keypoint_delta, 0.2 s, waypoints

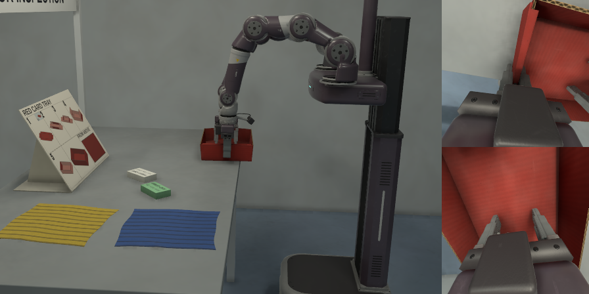R 28 563 2116, -1 97 -25, -100 0 4, 70. L 30 552 1951, -1 100 2, 3 -2 100, 15. Base. Camera 580, 0 26 97, 100 -1 0

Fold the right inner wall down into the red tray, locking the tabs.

R501510500506498499497499499 L499505502501500487502499502 B500500500
